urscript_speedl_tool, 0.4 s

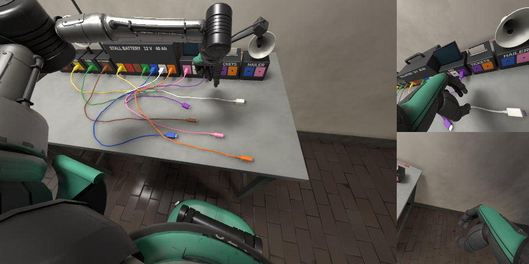R 470 28 70, -1 100 1, 59 0 81, 24, tips 15 27 124, 24 66 125, 6 66 125, -10 40 66, -21 39 59. L 32 298 410, 9 99 6, 28 4 -96, 23, tips 15 -28 124, 23 -66 125, 7 -66 125, -10 -40 66, -21 -39 60. Base. Head 21 46. Camera 387, -6 84 54, 100 8 0

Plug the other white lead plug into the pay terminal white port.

speedl(in_tool([0.000, 0.000, 0.000, 0.00, 0.00, 0.00]), a=5) # right
rq_move(192) # right
set_thumb([0.000, 0.000, 0.000]) # right
set_index([0.000, 0.000, 0.000]) # right
set_middle([0.000, 0.000, 0.000]) # right
set_ring([0.000, 0.000, 0.000]) # right
set_little([0.000, 0.000, 0.000]) # right
speedl(in_tool([0.140, 0.094, 0.084, -0.07, 0.01, 0.68]), a=5) # left
rq_move(193) # left
set_thumb([0.000, 0.000, 0.000]) # left
set_index([0.000, 0.000, 0.000]) # left
set_middle([0.000, 0.000, 0.000]) # left
set_ring([0.000, 0.000, 0.000]) # left
set_little([0.000, 0.000, 0.000]) # left
set_base([0.000, 0.000, 0.000])
set_head([0.00, 0.00])
